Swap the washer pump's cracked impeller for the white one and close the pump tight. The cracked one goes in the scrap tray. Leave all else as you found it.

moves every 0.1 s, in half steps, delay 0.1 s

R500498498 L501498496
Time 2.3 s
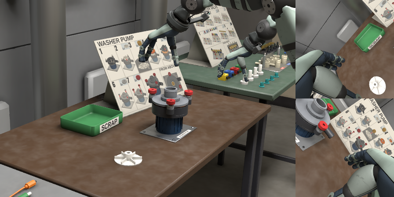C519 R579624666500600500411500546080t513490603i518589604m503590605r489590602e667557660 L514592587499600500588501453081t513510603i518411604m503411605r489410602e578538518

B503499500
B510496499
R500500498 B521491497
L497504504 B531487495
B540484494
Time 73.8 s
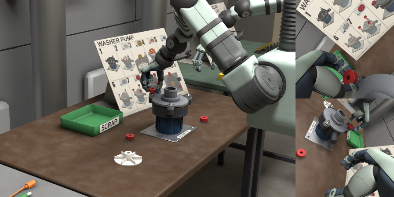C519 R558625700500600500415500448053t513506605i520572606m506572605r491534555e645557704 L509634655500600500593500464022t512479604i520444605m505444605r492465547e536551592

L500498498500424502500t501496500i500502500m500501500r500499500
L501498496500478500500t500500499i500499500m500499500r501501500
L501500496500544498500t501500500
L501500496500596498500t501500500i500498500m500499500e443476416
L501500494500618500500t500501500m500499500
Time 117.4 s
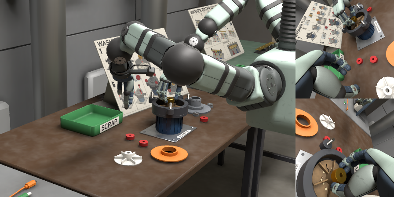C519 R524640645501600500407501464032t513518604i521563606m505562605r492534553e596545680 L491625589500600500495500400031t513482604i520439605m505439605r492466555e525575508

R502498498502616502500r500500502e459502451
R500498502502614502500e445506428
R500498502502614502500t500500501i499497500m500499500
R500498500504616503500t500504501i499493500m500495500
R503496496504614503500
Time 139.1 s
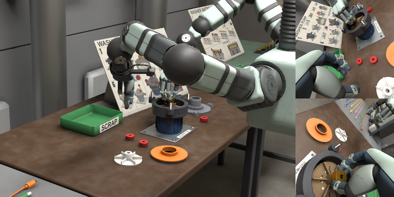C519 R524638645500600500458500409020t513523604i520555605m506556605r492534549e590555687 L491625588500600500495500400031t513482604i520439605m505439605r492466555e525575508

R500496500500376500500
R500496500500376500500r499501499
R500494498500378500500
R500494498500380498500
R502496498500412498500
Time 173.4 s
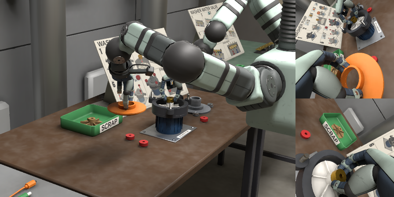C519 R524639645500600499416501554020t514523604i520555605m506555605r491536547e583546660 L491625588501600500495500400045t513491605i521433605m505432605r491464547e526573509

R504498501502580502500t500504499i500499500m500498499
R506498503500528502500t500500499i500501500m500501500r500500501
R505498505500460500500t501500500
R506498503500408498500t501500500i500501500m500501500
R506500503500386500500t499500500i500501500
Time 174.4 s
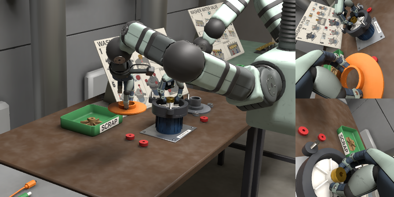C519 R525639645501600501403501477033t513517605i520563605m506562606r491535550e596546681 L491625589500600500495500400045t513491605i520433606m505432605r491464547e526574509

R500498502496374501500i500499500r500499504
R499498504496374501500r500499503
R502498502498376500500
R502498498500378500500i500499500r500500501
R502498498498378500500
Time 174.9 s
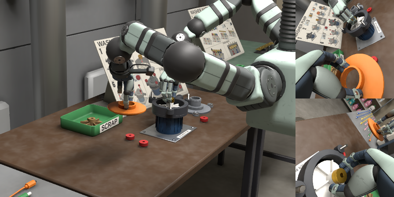C519 R524639646500600500468500405033t513516605i520563605m506562606r491534555e590554686 L491625589500600500495500400045t513491605i519433606m505432605r491464547e526574509

R502498500498378500500t500501500m500498500 Lt500484498i500508499
R504498501500376500500t500504500i500496500m500495500
R504500501500380498500t500505500i500495500m500494500
R504500499500414498500t500505500i500495500m500494500
Rt500504500i500495500
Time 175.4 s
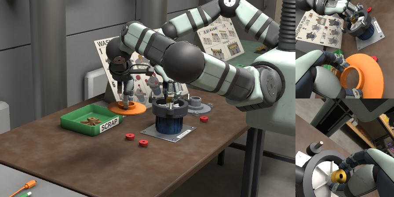C519 R524639645500600500577500436025t513520605i520558605m506558606r491534555e570565668 L491625588500600500495500400045t512491605i520433606m505432605r491464547e526574509

R506498503500528500500t500504500i500495500m500500499
R505498505500582500500t500501500i500499500m500498499
R506498503500614500500t501506498i500498499m500495498
R506498501500624500500t502512497i499496499m499492498r500500498
R504498501502624502500t502514496i499494498m499490497e574466567
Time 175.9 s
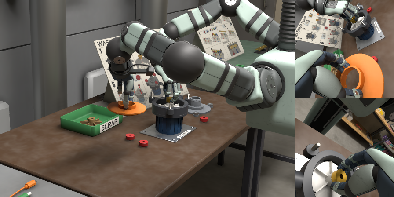C519 R524639645500600500535500406021t513522604i520555605m506557606r491534555e580559680 L491625589500600500495500400045t512491605i520433606m505432605r491464547e526574509

R502498500502624500500r500500497
R502498500500624500500i499494498m500489496
R502498502500622502500r500500498
R504498503502622502500r500500498
R504498503502624500500r500500498
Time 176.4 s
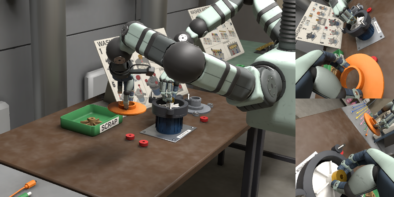C519 R524639645500600500440500420019t514523604i520554605m506556606r491534552e594552688 L491625588500600500495500400045t512491605i520433606m505432605r491464547e526574509

R504500503502622500500e493464440
R505500505502620502500t500513497r500501498e468488446
R505500505502618502500e447504439
R505498505502614502500
R503498505502616500500r500501498e442502379
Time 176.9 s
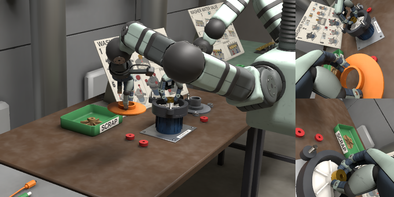C519 R524639644500600499403500526019t514524604i520555605m506556606r491535549e588546669 L491625588500600500495500400045t512491605i520433606m505432605r491464547e526573509

R504498503504620501500
R506498503504600503500t499508498i500497499m499495498r500500499
R506498501502554502500t500501500i500501500m500499500r500499501
R508498503500494500500t500499500m500501500
R507498505500434498500i500501500m500501500
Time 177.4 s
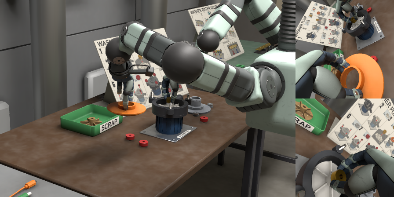C519 R524639644500600500447500585021t515522605i520556605m506556606r491535548e580548651 L491625588500600500495500400045t512491605i520433606m505432605r491464547e526573509

R506500503500394498500i500501500m500501500e540484602
R504500501498380500500t499500500i500501500m500502500
R504502501498382500500t499497500i500504500m500505500e558496607
R502500498498384500500t499495500i500505500m500505500r500500503e559488564
R503496494498382500500t498496500i499505500r500499505e544500554
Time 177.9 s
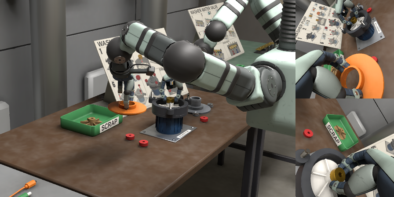C519 R525640646501600500400501508028t515520605i520560605m506560606r491535549e593544675 L491625589500600500495500400045t512491605i520433606m505432605r491464547e526573509

R503494496498378500500i500503500
R502496500498376502500i500499500m499500499r500500504
R499498504496378501500
R500498502498376500500
R502498498498376500500
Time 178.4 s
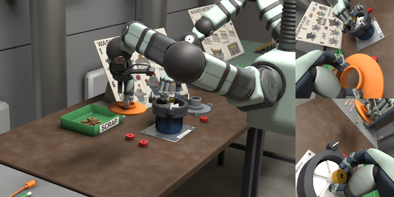C519 R524639646500600500447500415033t513517605i520562605m505562605r491534555e591553686 L491625589500600500495500400045t512491605i520433606m505432605r491464547e526574509

R502498498500376500500
R502500500500378500500
R502500500500378498500t500504499i500498500m500498500
R504500501500378498500t500506499i500495500m500495500
R504498501500392498500t500506500
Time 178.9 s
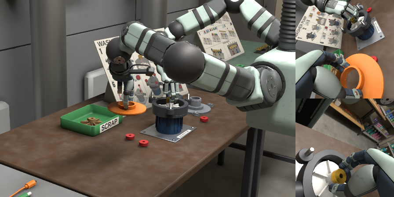C519 R524639645499600500553500416030t513518605i520561605m505561605r491534555e573563672 L491625588500600500495500400045t512491605i520433606m505432605r491464547e526574509

R504498499500436498500i500495500m500495500
Rt500503500i500495500m500498500
Rt500502500i500499500
Rt500507498i499498499m500498499r500500499
Rt501513496i499495498m500495498r500500498
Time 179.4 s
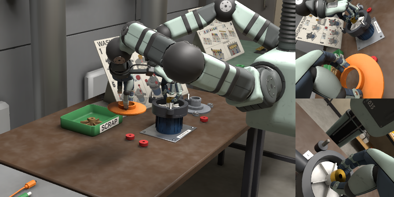C519 R524639645500600500582500443023t512521605i520557606m505557605r491534555e569565667 L491625589500600500495500400045t512491605i520433606m505432605r491464547e526573509

Rt502513496
R506498501500536502500t502512497i500494499m500494498r500500498
R506498501500584502500r500500498
R506498503500614502500t502513497i499493499r500500498
R506498503500622500500t503514496r500500498
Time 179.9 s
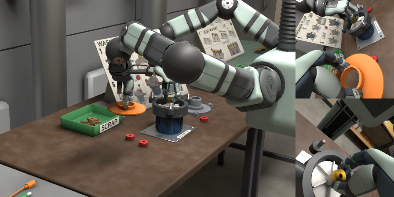C519 R524639645500600500554500416020t512523604i520556605m505556605r491534552e576561676 L491625588500600500495500400045t512491605i520433606m505432605r491464547e526574509

R506498501500624500500m500494498r500500498e572466566
R506498501500624500500i499493498r500500498
R506500501500624502500r500501498
R506500499500624502500
R506498501500624500500
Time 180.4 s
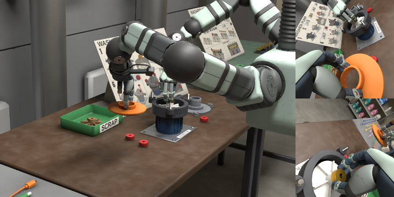C519 R524639645500600500449500414020t512524604i520556605m505556605r491535549e594551687 L491625589500600500495500400045t512491605i520433606m505432605r491464547e526573509

R504500501500624500500r500501498
R504500501502622500500e496466439
R506500501502618502500e470488445
R504500501502616502500e444508444
R504500501502616502500e433510412
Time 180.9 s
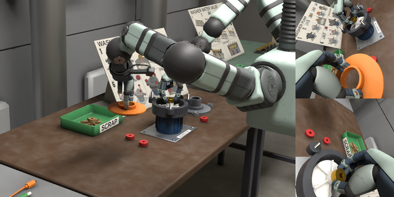C519 R524639645500600499400500495020t512524604i521557605m505556605r491536547e594545677 L491625588500600500495500400045t512491605i520433606m505432605r491464547e526574509

R502498500502620502500
R502498500504622503500
R502498500504596503500t501507498i499496499m500497499
R502498500502550502500t500501500i500501500m500501500
R502498502500488500500t501500500
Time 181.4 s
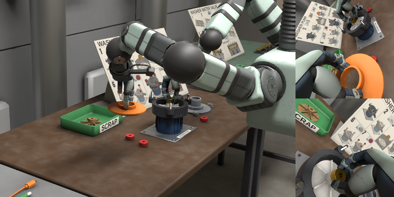C519 R525640644500600500447500585020t513523604i521556605m505556605r491536547e579548650 L491625588500600500495500400045t512491605i520433606m505432605r491464547e526573509

R503498505498426498500t501500500i500501500m500501500e525486569
R504500503498392498500t501500500i500501500m500501500
R504500503498382500500t500499500i500502500m500502500
R504500501500382500500t499496500i500505500m500505500e560496603
R504500501498384500500t499495500i500504500r500499504e561488562
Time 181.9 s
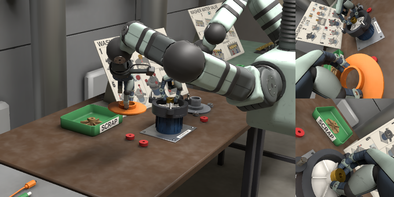C519 R525639645500600500404501526025t514521604i521559606m505558605r491536547e590546674 L491625589500600500495500400045t512491605i520433606m505432605r491464547e526573509

R502496498498382500500t499496500e544502554
R503494496498378502500i499500500r500499504
R500498500498378502500r500499505
R499500504498376500500
R502498502498376500500r500499504
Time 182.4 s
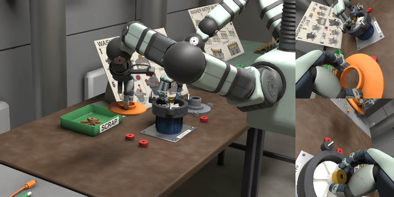C519 R524639645500600500432500427033t513517604i520562606m505562605r491534553e594552687 L491625589500600500495500400045t512491605i520433606m505432605r491464547e526574509

R502498500498378500500
R502498498500378500500
R502500498500378500500
R504500501500378498500t500503500i500496500m500498500
R504500503500378498500t500505500i500494500m500495500
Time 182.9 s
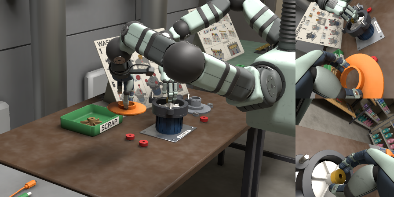C519 R524639645499600500536500407033t513517604i520562606m505562605r491534556e576561676 L491625588500600500495500400045t512491605i520433606m505432605r491464547e526574509

R504498501500398498500t500505500i500494500
R504498499500442500500t500504500i500494500m500495500
R506500501500500500500t500504500i500499499m500495500
R505500505500562500500t500499500m500495500
R503500505500606500500t500503499i500496499m500499499
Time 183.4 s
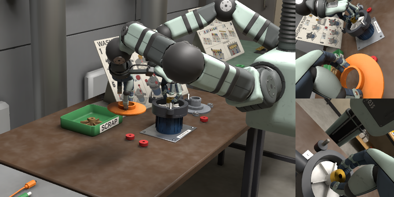C519 R524639645500600500576500435023t512521605i520556605m505556606r491534556e572564671 L491625588500600500495500400045t512491605i520433606m505432605r491464547e526573509

R504498503500622500500t501508498i499493499m500497498r500500498
R504498501500626500500t502514496i499491498m500494497
R502498500500626502500t502514496m500492497r500500497e576464559
R502498500500624502500i499493498
R502498500502622502500t501512497r500500498
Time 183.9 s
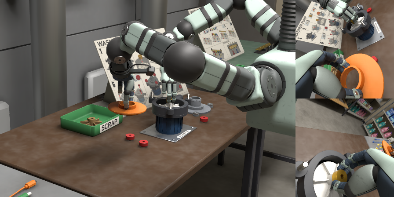C519 R525639645500600500477500403019t513524604i520554605m505557605r491534553e590554686 L491625588500600500495500400045t512491605i520433606m505432605r491464547e526573509

R502498500502622500500r500500498
R502498502500624500500r500500498e527462472
R503498505500622502500e506464448
R503500505502618502500r500500498e480480446
R503500505502616500500e453502450
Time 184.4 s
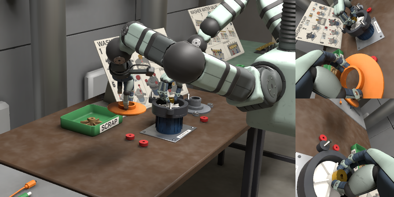C519 R524639645500600499403500477019t514524604i521555605m506557605r491534551e594545678 L491625588500600500495500400045t512491605i520433606m505432605r491464547e526573509

R503498505502616500500e437510427
R503498505502618502500t500511497i498492498m499491497r500501498
R503498505504620503500
R504498503502612500500t499508498i499495499m500495498e446522392
R506498503502572500500t500503500i500499500m500499500r500499501
